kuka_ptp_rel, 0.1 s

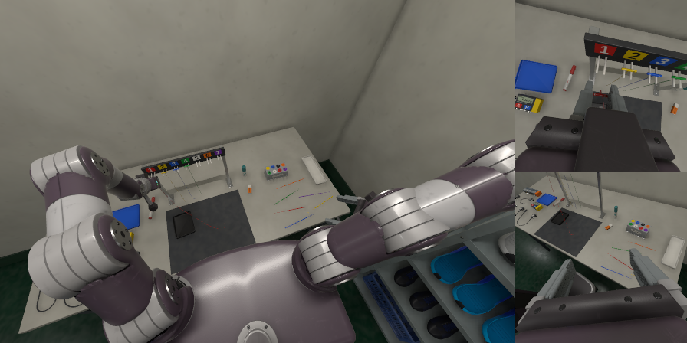R joints 87 37 13 128 52 55 -3, 216 -358 1187, 62 52 -59, 67 -74 6, 94. L joints 19 30 44 86 -24 -20 12, 547 319 1116, 63 6 -78, 10 -100 0, 29. Torso joints 965. Camera 11 -18 1830, 56 -14 -82, -24 -97 0

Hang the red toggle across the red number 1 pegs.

L: PTP_REL {A1 0.03, A2 0.77, A3 -1.21, A4 -0.49, A5 -1.34, A6 0.82, A7 1.39}
L: GRIP(23.0)
